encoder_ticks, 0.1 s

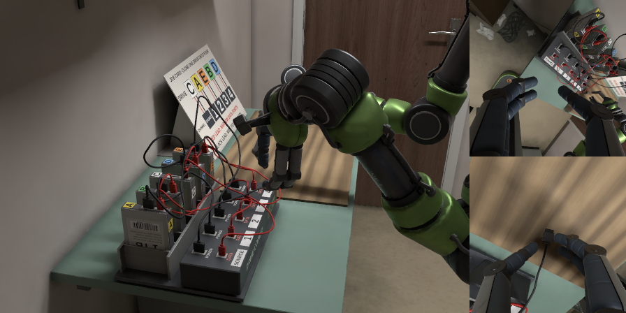R joints 16 10 94 29 -80 125, 562 -311 70, 0 -6 -100, -78 -63 4, 27, tips 0 -24 146, 12 19 148, -12 22 147. L joints 22 6 137 61 -103 139, 470 221 314, 27 -27 -92, 52 -77 38, 32, tips 0 25 145, 12 -24 147, -12 -24 146. Torso joints 722. Base. Camera 329 954 690, 24 -87 -43, -97 -25 -2
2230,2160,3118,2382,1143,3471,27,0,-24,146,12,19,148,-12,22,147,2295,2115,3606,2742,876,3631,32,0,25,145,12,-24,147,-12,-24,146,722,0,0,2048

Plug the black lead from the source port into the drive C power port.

2230,2160,3118,2382,1143,3471,20,0,-22,146,12,8,147,-12,21,147,2295,2115,3606,2742,876,3631,32,0,25,145,12,-24,146,-12,-24,147,722,0,0,2048
